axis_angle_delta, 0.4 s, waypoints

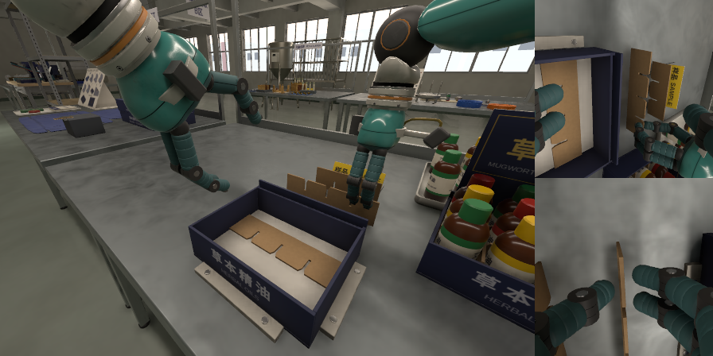R 535 -129 55, -8 5 -100, -84 54 9, 13, tips 0 -16 145, 12 14 146, -12 14 146. L 475 82 157, 57 -38 -73, 61 -40 68, 91, tips 0 54 146, 12 -53 147, -12 -53 147. Base. Head 6 27. Camera 199 9 252, 89 9 -45, 10 -100 0

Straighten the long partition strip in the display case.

right position: -0.9 0.2 5.9; rotation: -0.68 -0.73 0.02 1.4; gripper: 1.3; thumb: 0.0 -0.1 0.0; index: 0.0 0.0 0.0; middle: 0.0 0.0 0.0
left position: -0.1 -2.6 -4.4; rotation: 0.52 0.85 -0.02 4.6; gripper: 9.1; thumb: 0.0 0.0 0.0; index: 0.0 0.1 0.0; middle: 0.0 0.0 0.0
base: 0.0 0.0 0.0
